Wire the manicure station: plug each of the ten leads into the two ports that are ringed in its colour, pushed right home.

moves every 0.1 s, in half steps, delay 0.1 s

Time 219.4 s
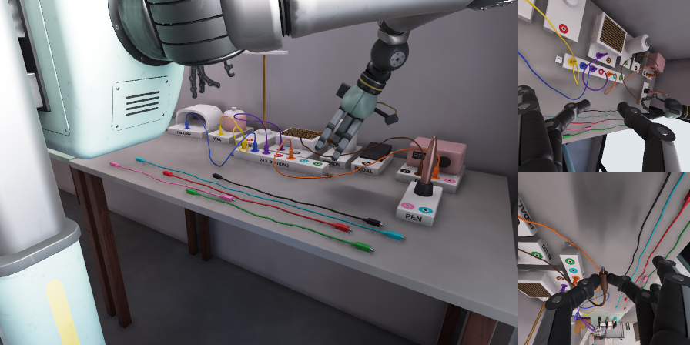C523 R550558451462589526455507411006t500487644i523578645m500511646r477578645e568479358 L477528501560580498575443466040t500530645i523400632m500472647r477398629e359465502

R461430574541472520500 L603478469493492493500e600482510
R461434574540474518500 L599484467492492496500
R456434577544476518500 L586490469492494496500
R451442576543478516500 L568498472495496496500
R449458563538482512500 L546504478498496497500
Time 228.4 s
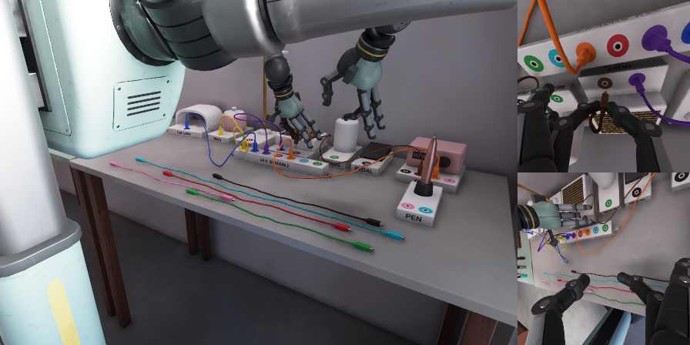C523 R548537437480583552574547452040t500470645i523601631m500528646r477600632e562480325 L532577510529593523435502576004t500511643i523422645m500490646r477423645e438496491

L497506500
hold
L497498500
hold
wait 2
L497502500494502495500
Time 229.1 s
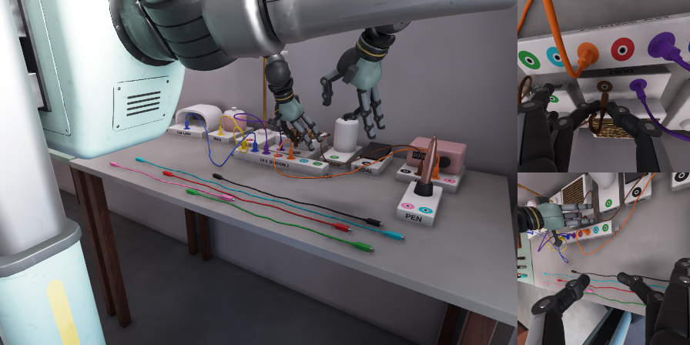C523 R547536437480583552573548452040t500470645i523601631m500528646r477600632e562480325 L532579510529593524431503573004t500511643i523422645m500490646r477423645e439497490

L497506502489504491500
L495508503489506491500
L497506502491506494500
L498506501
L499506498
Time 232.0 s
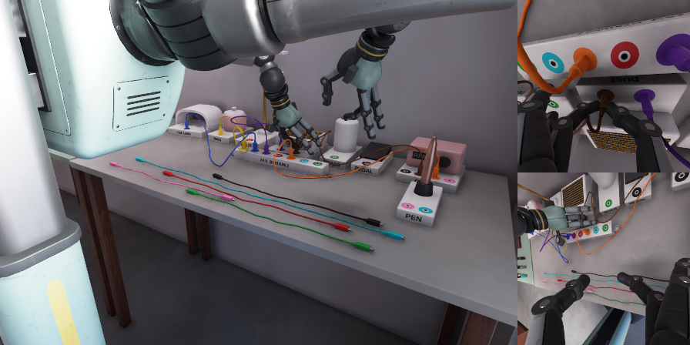C523 R547536437480583552573548452040t500470645i523601631m500528646r477600632e562480325 L532584510535593515435513575004t500511643i523421644m500489647r477421644e435502493

Lt500518502i500481488m500483500r500483489
Lt500520502i500485489m500480500r500487491
Lt500519501i500490493r500491493
Lt500514501m500493501
Lt500510500m500499500r500496497
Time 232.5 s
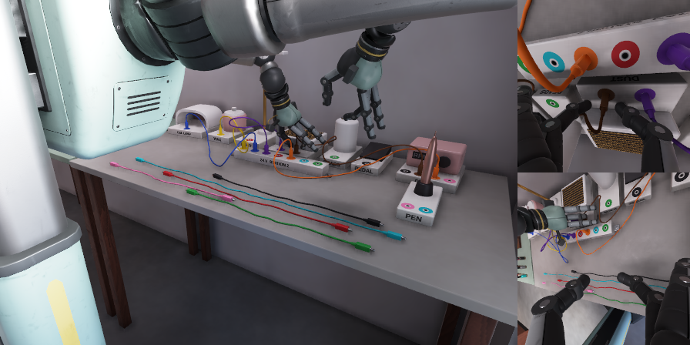C523 R548536437480583552573548452040t500470645i523601631m500528646r477600632e562480325 L532584510535593515435513575039t500528645i523400631m500472646r477402632e435502493

Lm500501500
L496498501t500503500
L492490499t500501500m500501500
L484478494t500499500
L471464491t500498500
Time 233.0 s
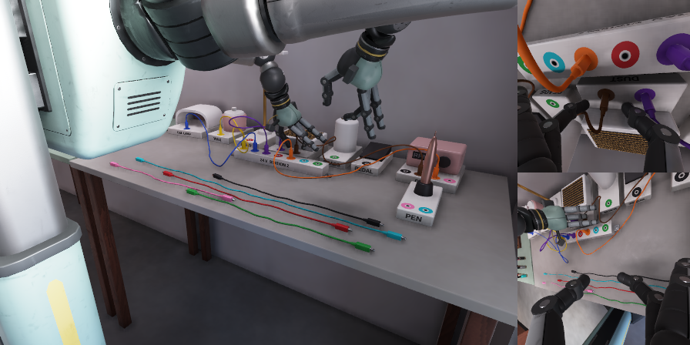C523 R548536437480583552573548452040t500470645i523601631m500528646r477600632e562480325 L532584510535593515435513575047t500536645i523397629m500471646r477397629e435502493

L458448493t500497500e461470528
L445438505t500495500m500501500
L437438522
L447434525t500496500
L472422512
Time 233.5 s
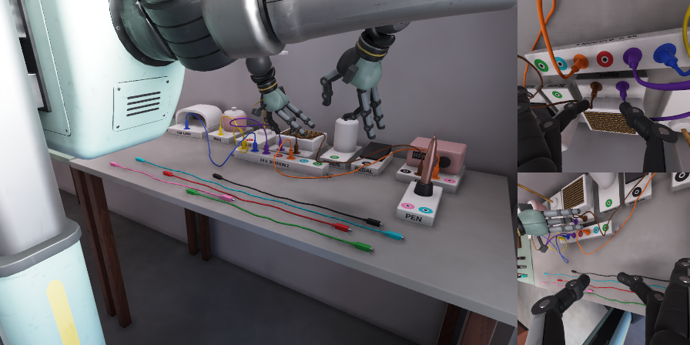C523 R547536437480583552573548452040t500470645i523601631m500528646r477600632e562480325 L519569512535592515434513574043t500532645i523397629m500472647r477397629e420493502

L493412500
L499410496e505438494
L499412498e505420489
L497410500e503406483
L496432501e501428484
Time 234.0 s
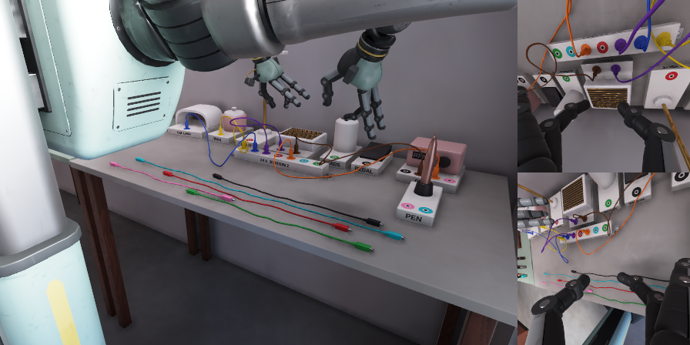C523 R548537437480583552573548452040t500470645i523601631m500528646r477600632e562480325 L518546513535592515435513575041t500530645i523397629m500472647r477397629e419474500

L496466501e503466490
hold
hold
hold
hold
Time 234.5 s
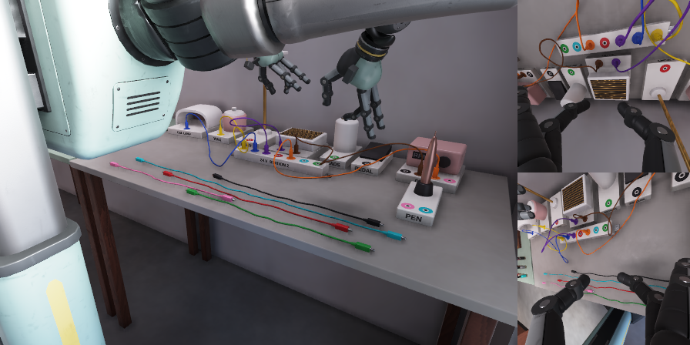C523 R547536437480583551573548452040t500470645i523601631m500528646r477600632e562480325 L517539513535593515434513574041t500530645i523397629m500472647r477397629e419470499

hold
hold
hold
hold
hold
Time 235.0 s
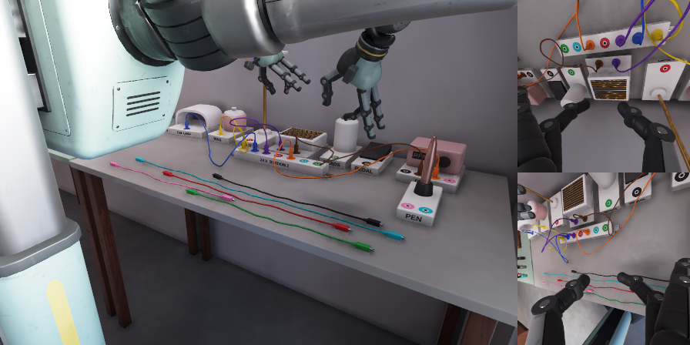C523 R547536437480583552573548452040t500470645i523601631m500528646r477600632e562480325 L517539513535593515434513574041t500530645i523397629m500472647r477397629e419470499

hold
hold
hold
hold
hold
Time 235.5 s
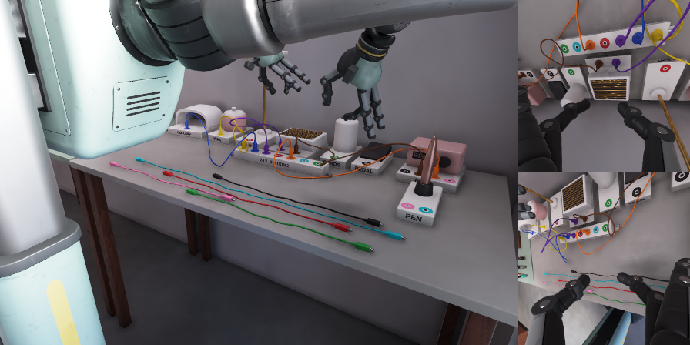C523 R547536437480583552573548452040t500470645i523601631m500528646r477600632e562480325 L517539513535593515434513574041t500530645i523397629m500472647r477397629e419470499

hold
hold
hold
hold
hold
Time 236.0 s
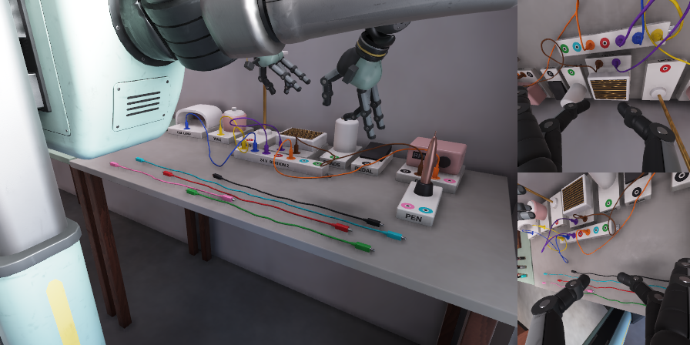C523 R547536437480583552573548452040t500470645i523601631m500528646r477600632e562480325 L517539513535593515434513574041t500530645i523397629m500472647r477397629e419470499

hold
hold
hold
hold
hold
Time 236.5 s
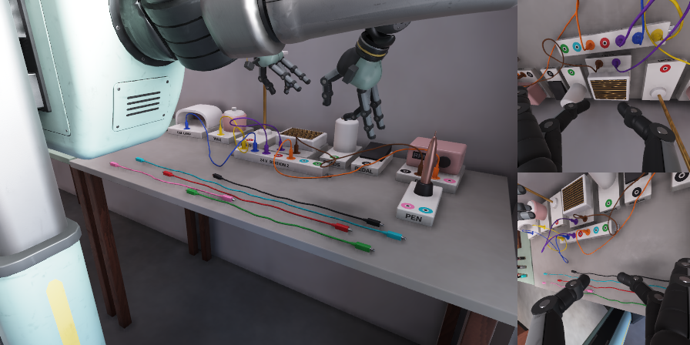C523 R547536437480583552573548452040t500470645i523601631m500528646r477600632e562480325 L517539513535593515434513574041t500530645i523397629m500472647r477397629e419470499

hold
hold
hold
L496480498t500498500m500502500e503482493
L492466496500502500500t500495500m500505500e496466491
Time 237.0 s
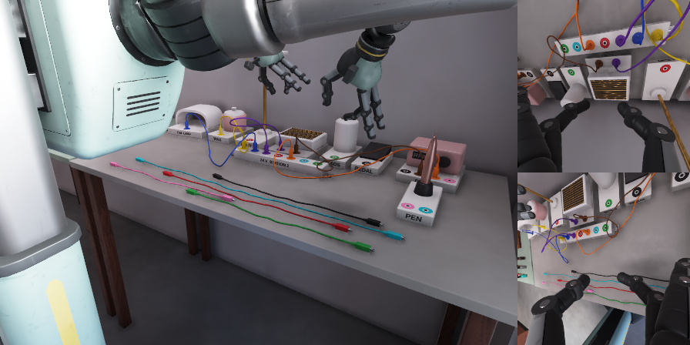C523 R547536437480583552573548452040t500470645i523601631m500528646r477600632e562480325 L517539513535593515434513574041t500530645i523397629m500472647r477397629e419470499

L475470481503512505500e487466495
L451490466507526510500t500498500m500501500e474466498
L432520452511542516500t500491497i500503502m500513496r500502501e465470502
L423550446512552521500t500499500i500501500m500501500r500500499e469490507
L421568443509558523500t500495499i500500501m500507498r500501500e476506512
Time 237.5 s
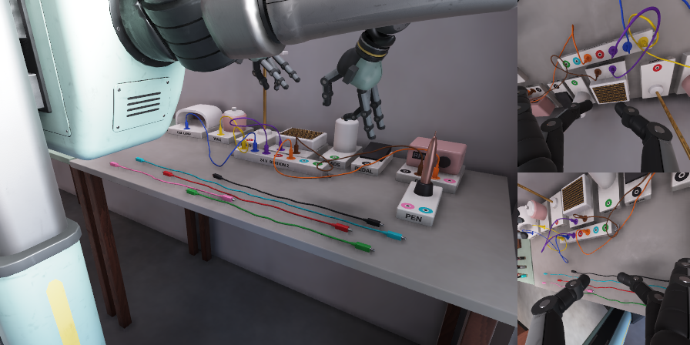C523 R547536437480583552573548452040t500470645i523601631m500528646r477600632e562480325 L509536506531594513449505586030t500525645i523398630m500478646r477398630e413461499

L421572443509560523500t500487496i500502502m500517494r500503503e481512511
L424570444508560521500t500501501i500499499m500497501r500499500e485514510
L423570442505562521500e487514509
L421572443502562520500i500498498r500498498
L422574445501562519500
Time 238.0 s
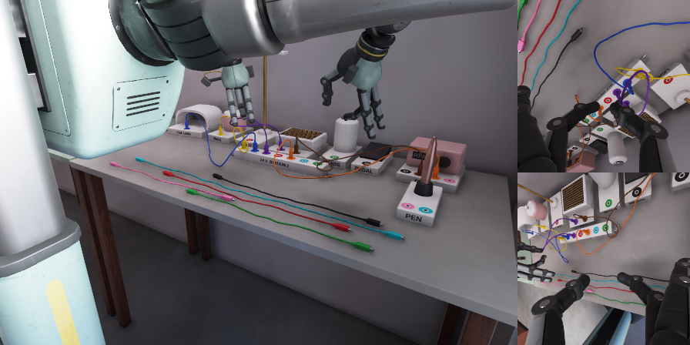C523 R547536437480583552573548452040t500470645i523601631m500528646r477600632e562480325 L485558489516599507509492599022t500521644i523399630m500481646r477398630e407464502

L427580448498562518500i500499500
L435584453497560517500
L453578464498552514500
L471570479498544511500
L485556489497532507500
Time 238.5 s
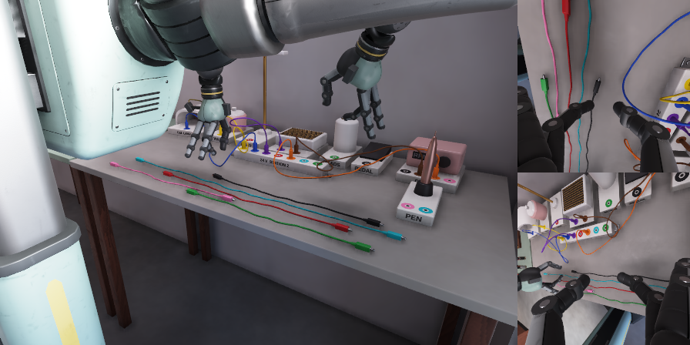C523 R547536437480583552573548452040t500470645i523601631m500528646r477600632e562480325 L470577477503600501556498583028t500523645i523397629m500478646r477397629e408471504

L494542495498520504500
L497526500500510503500
L499512498
L498504501
hold
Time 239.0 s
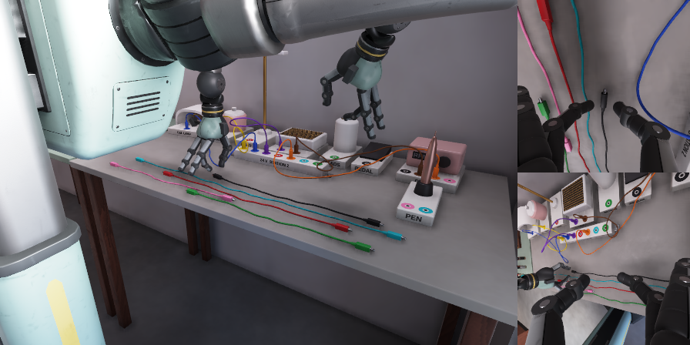C523 R547536437480583551573548452040t500470645i523601631m500528646r477600632e562480325 L468587476499600499570502571028t500523645i523397629m500478646r477397629e412477504

hold
hold
L499506498t500496500m500503500
L498514497t500495500m500504500
L496518498
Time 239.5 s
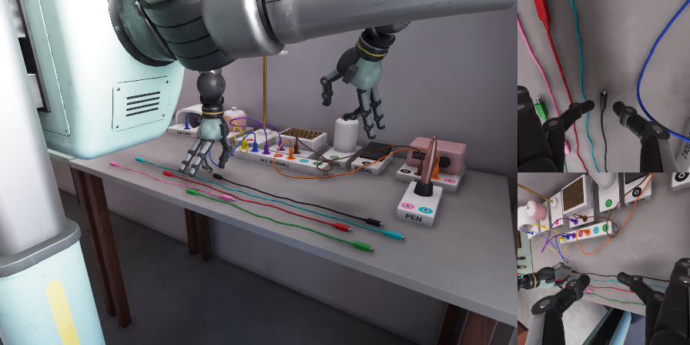C523 R547536437480583552573548452040t500470645i523601631m500528646r477600632e562480325 L468589476499600499570502571025t500522645i523397629m500479646r477397629e412478504

L497518500t500499500m500501500
L497518500t500492497i500502501m500511496r500503502
L497518500t500499500i500500499m500500501r500500501
L497514500t500498500i500500499m500502500
L497508500t500492497i500503502m500510496r500502502
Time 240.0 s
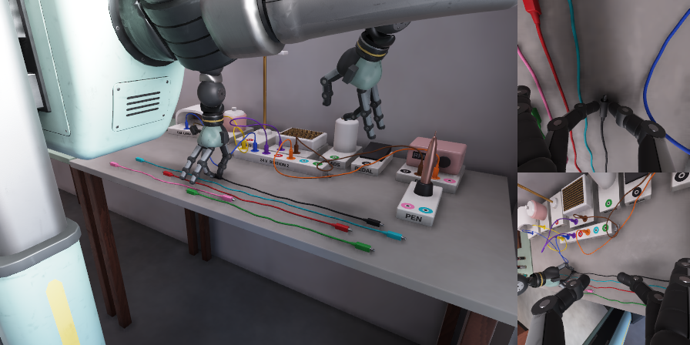C523 R547536437480583552573548452040t500470645i523601631m500528646r477600632e562480325 L468594476499600499570502571013t500516644i523399630m500485645r477398630e413481504

L497504500t500503501i500499500m500499501r500499500
Lt500504502i500500501
Li500498499m500494502
Lt500506503m500495502
hold
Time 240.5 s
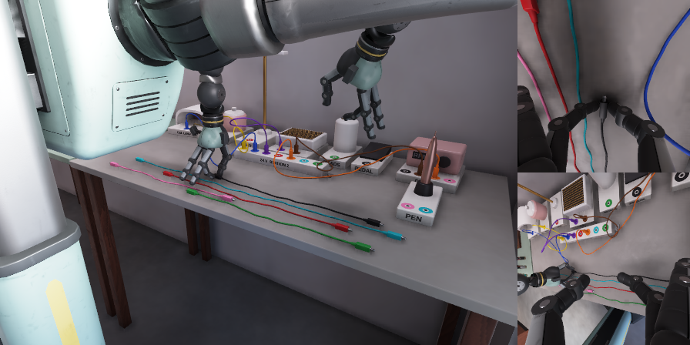C523 R547536437480583552573548452040t500470645i523601631m500528646r477600632e562480325 L468594476499600499570501571012t500515644i523398630m500485646r477398629e414482504

Lt500503502m500499501
Lt500498501m500504500
Lt500497501
Lt500497501m500505500
Lt500501500m500501500
Lt500498499m500505498r500501501
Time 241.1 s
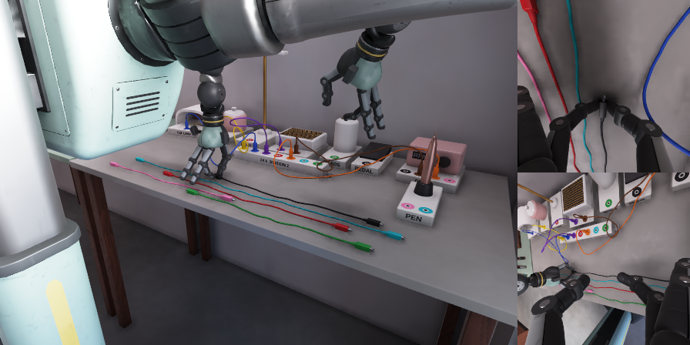C523 R547536437480583552573548452040t500470645i523601631m500528646r477600632e562480325 L468594476499600499570501571009t500513645i523398629m500486647r477398629e414482504

Lt500495498i500503503m500510496r500506505
Lt500492497i500507506m500512495
Li500508506m500512495r500506505
Li500507506r500506505
Li500506505r500507505
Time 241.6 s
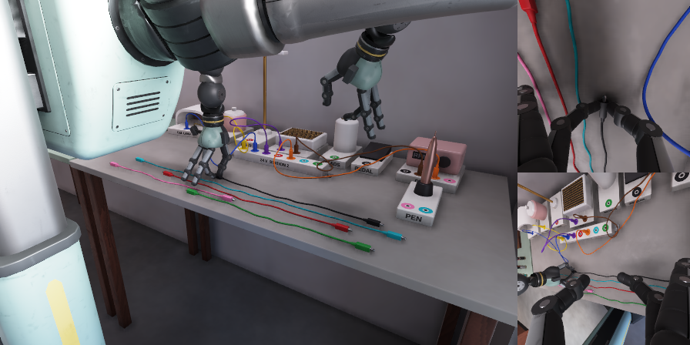C523 R547536437480583552573548452040t500470645i523601631m500528646r477600632e562480325 L468594476499600499570501571007t500513644i523403634m500488646r477403634e414482504

Li500507504r500507505
Li500505504r500506504
R503498505 L495502496r500507504
R534494537 L493486497
R563492573 L491468501
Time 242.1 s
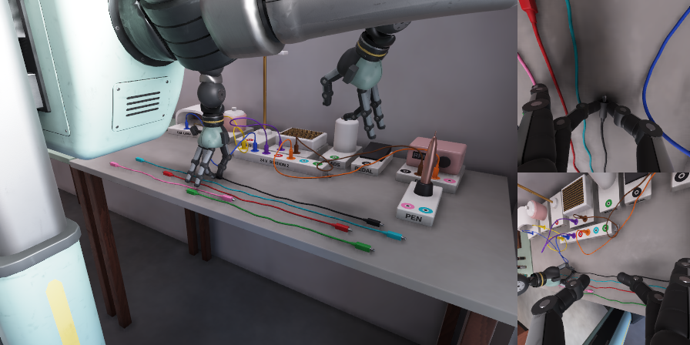C523 R549536438480583552573548452040t500470645i523601631m500528646r477600632e563479328 L468594476499600499570501571007t500513644i523414642m500488646r477414641e413481504

R564498594e518456595 L480452517r500504502
R544506594e512462594 L459448531r500504502
R513510567 L431456551
R487510531 L407470565r500504502
R484504509 L397482572500498500500
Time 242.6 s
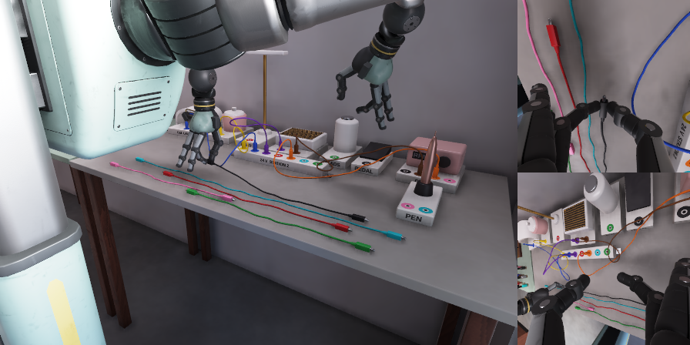C523 R561537459479584551573548452040t500470645i523601631m500528646r477600632e566471346 L460584483499600499570501571007t500513644i523413642m500488646r477419644e401474506

L396490575e386494502
R497500500 L397496577e391496494
L400496577e396502487
L397496577e395516483
L398496574e397528479
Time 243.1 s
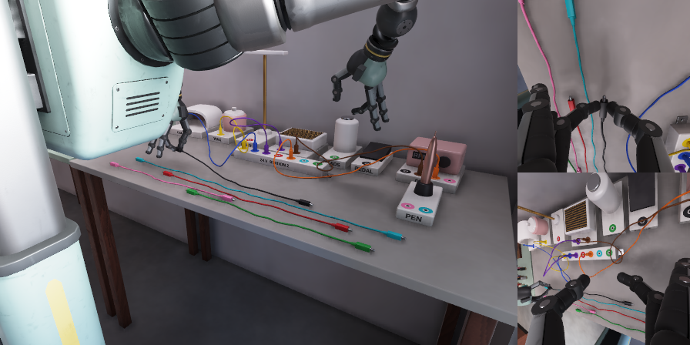C523 R559538460480583552573548452040t500470645i523601631m500528646r477600632e566472347 L433581503499600498569502572007t500513644i523413642m500488646r477421645e369473506

L411496565
L428496551
L448496537
L467496526
L479498515
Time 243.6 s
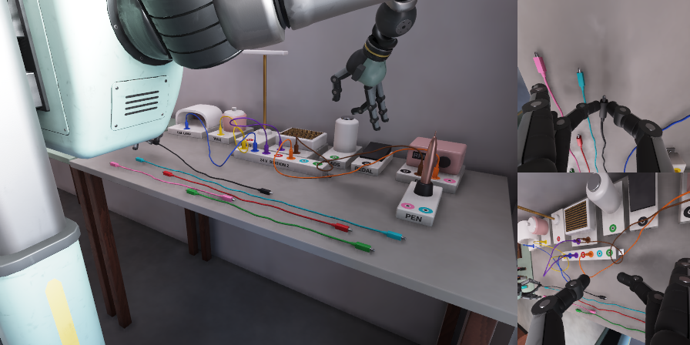C523 R559538460480583552573548452040t500470645i523601631m500528646r477600632e566471347 L410580519500600498569502572007t500513644i523413642m500488646r477421645e347478500

L489498508
L507492493498502497500
L525484480495504493500
L543478467494508487500
L561472458489510481500
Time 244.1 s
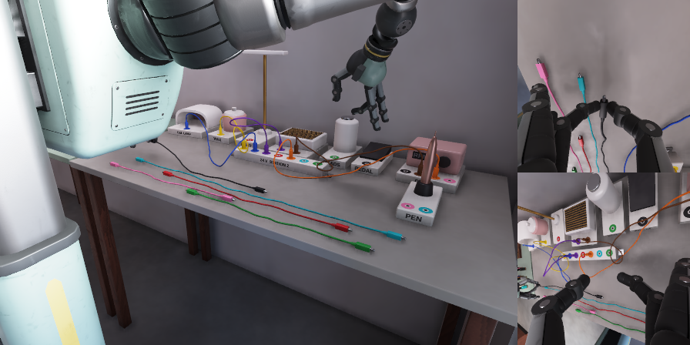C523 R559538460480583551573548452040t500470645i523601631m500528646r477600632e566471347 L411579519502600497570501571007t500513644i523413642m500488646r477421645e346478500

L577466446488510479500e516490506
L590460437489510478500e526484509
L595458433489512478500
L594458432489512478500
L593458435489510478500
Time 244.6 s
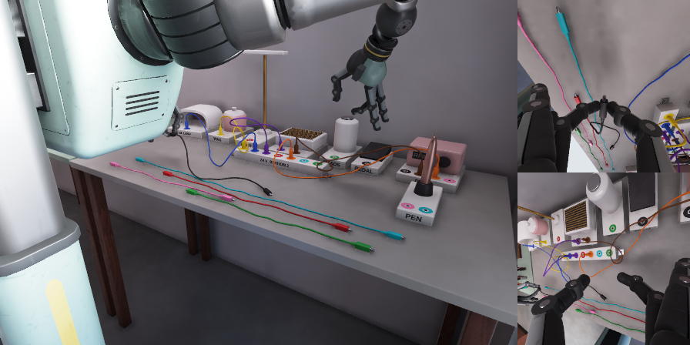C523 R559538460480583552573548452040t500470645i523601631m500528646r477600632e566471347 L433569504519597486577494564007t500513644i523413642m500488646r477421645e350476501

L593458435489510478500e541490513
L597460432489510478500e546490514
L598462434491510477500e551494513
L600466437491510477500
L604468439493510476500
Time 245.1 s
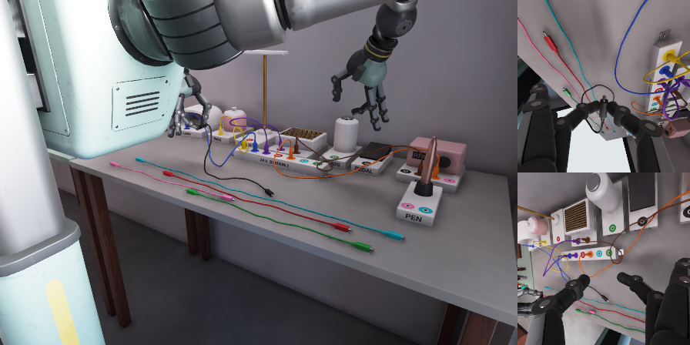C523 R559538460480583551573548452040t500470645i523601631m500528646r477600632e566471347 L463558485537589474581483557007t500513644i523413642m500488646r477421645e365473505

L605476444493510476500
L608480449492510474500
L610484452492508474500e573518510
L614486457493508476500
L616486470493508476500
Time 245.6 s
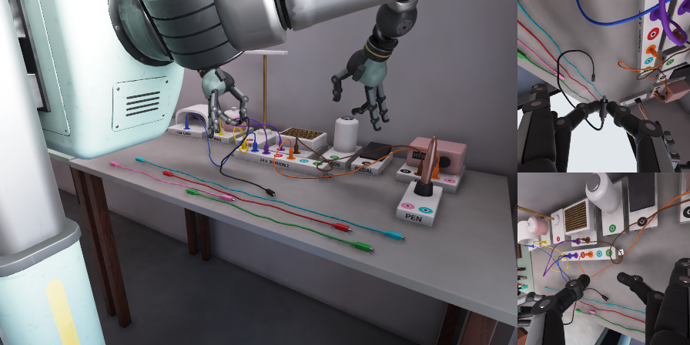C523 R559538460480583551573548452040t500470645i523601631m500528646r477600632e566472347 L493552470553577464580469551007t500513644i523413642m500488646r477421645e385477508

L621488484494506475500
L619492502494506475500
L621494515494506475500
L618496522494506475500e583538483
L614498520496506473500e582538481
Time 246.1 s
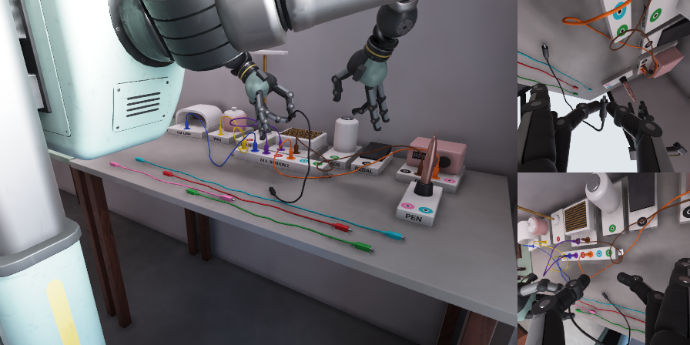C523 R559538460480583552573548452040t500470645i523601631m500528646r477600632e566472347 L523550468564563457576456548007t500513644i523413642m500488646r477421645e403485507

L597502510497504478500
L579502498497502482500
L556502490500500486500
L534502486500500490500
L519502489
